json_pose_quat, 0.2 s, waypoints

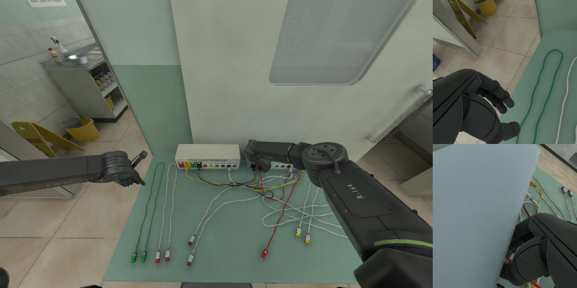R 598 -235 43, 16 11 -98, -9 -99 -13, 10, tips 9 29 104, 21 51 106, 5 52 106, -8 36 47, -19 35 43. L 434 310 172, 1 -30 -95, -48 -84 26, 19, tips 12 -23 104, 20 -55 105, 5 -55 106, -8 -34 55, -18 -33 50. Base. Camera 135 1 696, 70 0 -71, 1 -100 0
{"right": {"position": [0.598, -0.235, 0.043], "rotation": [0.061, -0.994, 0.051, -0.079], "gripper": 0.010, "thumb": [0.009, 0.029, 0.104], "index": [0.021, 0.051, 0.106], "middle": [0.005, 0.052, 0.106], "ring": [-0.008, 0.036, 0.047], "little": [-0.019, 0.035, 0.043]}, "left": {"position": [0.434, 0.310, 0.172], "rotation": [0.146, 0.958, -0.245, 0.041], "gripper": 0.019, "thumb": [0.012, -0.023, 0.104], "index": [0.020, -0.055, 0.105], "middle": [0.005, -0.055, 0.106], "ring": [-0.008, -0.034, 0.055], "little": [-0.018, -0.033, 0.050]}, "base": [0.000, 0.000, 0.000]}

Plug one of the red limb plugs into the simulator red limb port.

{"right": {"position": [0.597, -0.235, 0.043], "rotation": [0.063, -0.995, 0.021, -0.081], "gripper": 0.013, "thumb": [0.010, 0.027, 0.103], "index": [0.021, 0.053, 0.105], "middle": [0.005, 0.054, 0.105], "ring": [-0.009, 0.036, 0.047], "little": [-0.018, 0.035, 0.043]}, "left": {"thumb": [0.012, -0.024, 0.104]}}
